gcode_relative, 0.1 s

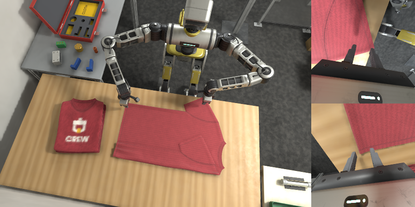R 458 -340 830, 1 0 -100, 100 0 1, 40. L 349 166 831, 0 0 -100, -100 0 0, 41. Base. Camera 926 -77 2104, -36 -5 -93, -17 99 1

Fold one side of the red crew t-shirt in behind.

T1 G91 G1 X0.0 Y-0.2 Z-0.8
T2 G91 G1 X-0.1 Y-0.6 Z-0.8
